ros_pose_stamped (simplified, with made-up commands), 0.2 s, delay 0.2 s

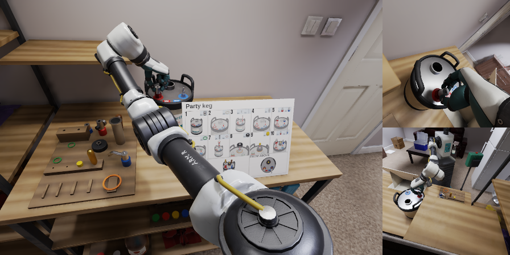R 542 -564 234, 0 0 -100, -37 -93 0, 14, tips 15 33 124, 24 62 125, 6 61 125, -10 43 56, -22 42 51. Base. Head -56 38. Camera 84 -77 609, 38 -65 -65, -83 -56 7
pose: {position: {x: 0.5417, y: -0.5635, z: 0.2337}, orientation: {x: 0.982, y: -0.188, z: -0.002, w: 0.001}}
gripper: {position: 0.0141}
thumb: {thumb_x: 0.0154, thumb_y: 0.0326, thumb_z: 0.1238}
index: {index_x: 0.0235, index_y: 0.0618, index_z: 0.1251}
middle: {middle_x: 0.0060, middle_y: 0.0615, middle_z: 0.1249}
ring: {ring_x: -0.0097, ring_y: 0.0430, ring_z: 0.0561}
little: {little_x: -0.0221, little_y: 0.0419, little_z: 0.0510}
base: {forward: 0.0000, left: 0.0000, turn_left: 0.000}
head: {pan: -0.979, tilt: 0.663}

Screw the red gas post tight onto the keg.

pose: {position: {x: 0.5415, y: -0.5631, z: 0.2337}, orientation: {x: 0.999, y: 0.040, z: 0.000, w: -0.003}}
gripper: {position: 0.0185}
thumb: {thumb_x: 0.0145, thumb_y: 0.0296, thumb_z: 0.1240}
index: {index_x: 0.0239, index_y: 0.0654, index_z: 0.1251}
middle: {middle_x: 0.0060, middle_y: 0.0649, middle_z: 0.1250}
ring: {ring_x: -0.0098, ring_y: 0.0432, ring_z: 0.0562}
little: {little_x: -0.0216, little_y: 0.0412, little_z: 0.0509}
base: {forward: 0.0001, left: -0.0002, turn_left: 0.000}
